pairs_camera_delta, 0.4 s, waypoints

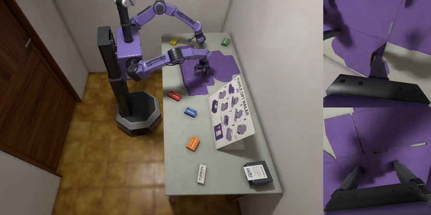R 332 -289 1573, 1 54 84, -99 10 -5, 94. L 359 -509 1636, 35 72 61, -10 -62 78, 0. Base. Camera 1193, -1 -53 -85

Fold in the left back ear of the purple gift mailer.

R: position x=-1 y=+8 z=+14 rotation rx=-0.1 ry=-0.3 rz=-0.4 grip=+1 | L: position x=+10 y=+62 z=+7 rotation rx=+7.1 ry=-4.1 rz=+3.6 | base forward=+0 left=+0 turn_left=+0.0
